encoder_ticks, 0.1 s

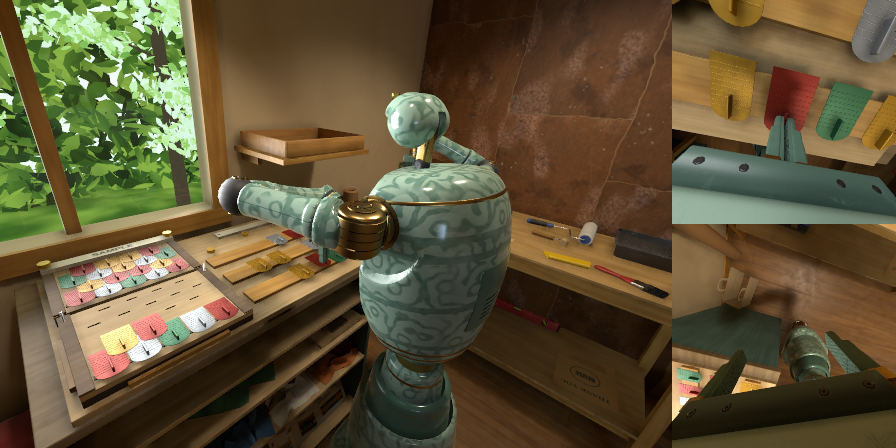R joints 154 91 -116 121 -137 150 -148, 337 -432 240, 0 1 -100, -86 -50 -1, 110. L joints 104 24 -104 124 -121 93 73, 353 62 59, -1 0 -100, 1 -100 0, 3. Torso joints 286. Base. Camera -266 687 567, 62 -68 -40, -72 -69 6
3796,3078,725,3425,495,3751,366,110,3226,2323,870,3464,669,3111,2875,3,286,0,0,2048

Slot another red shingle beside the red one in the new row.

3796,3077,725,3426,496,3750,368,110,3271,2376,896,3496,714,3137,2835,0,286,0,0,2048
